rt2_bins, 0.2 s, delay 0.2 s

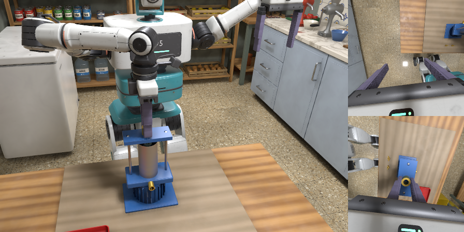R 481 -142 274, 0 0 -100, 99 -15 0, 29. L 379 347 448, 0 0 -100, 0 -100 0, 128. Base. Camera 1165 -334 732, -80 32 -50, 36 93 2

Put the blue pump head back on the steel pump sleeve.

0 127 128 128 128 128 128 254 128 128 128 128 128 128 0 128 128 128
